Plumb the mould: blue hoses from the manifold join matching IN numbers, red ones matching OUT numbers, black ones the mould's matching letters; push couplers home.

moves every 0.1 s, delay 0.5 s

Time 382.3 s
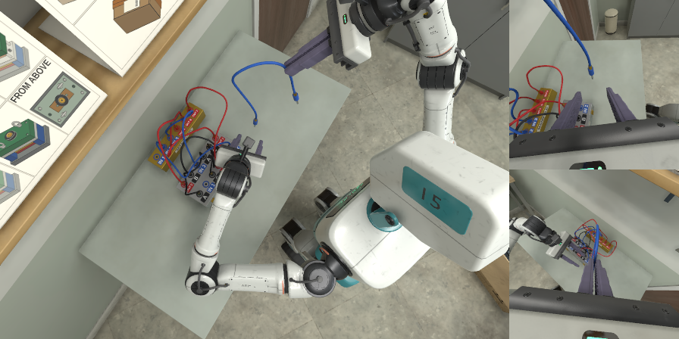C577 R518636335439579497494500600005e607641340 L496708319514575565596505474059e466700217

hold
hold
hold
hold
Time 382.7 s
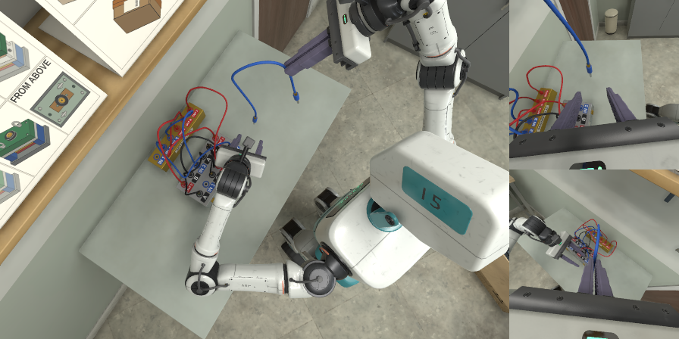C577 R518636335439579497494500600005e607641340 L496708319514575565596505474059e466701217

hold
hold
hold
hold
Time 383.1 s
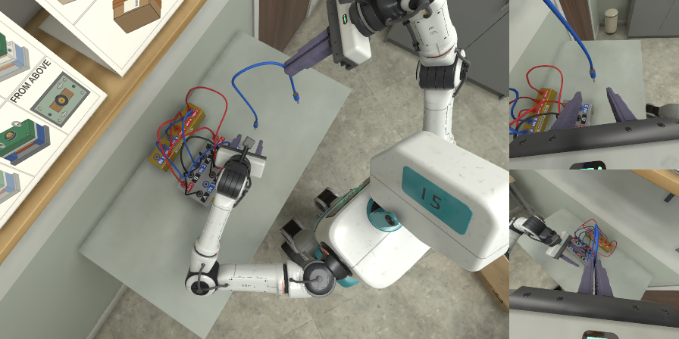C577 R518636335439579497494500600005e607641340 L496708319514575565596505474059e466701217

hold
hold
hold
hold
